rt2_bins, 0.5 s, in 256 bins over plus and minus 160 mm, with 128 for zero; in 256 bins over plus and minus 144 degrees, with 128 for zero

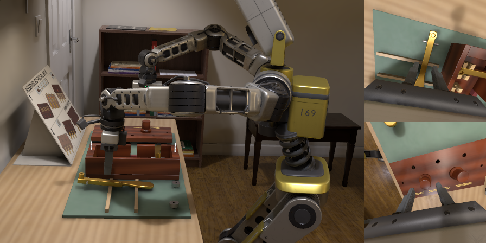R 516 -181 118, 0 0 -100, 96 29 0, 54. L 490 301 78, 7 3 -100, 29 -96 -1, 34. Base. Camera 27 1531 614, 19 -94 -28, -98 -21 5

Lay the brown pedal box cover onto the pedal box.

0 128 128 128 128 128 128 131 128 128 98 128 128 128 177 128 128 128
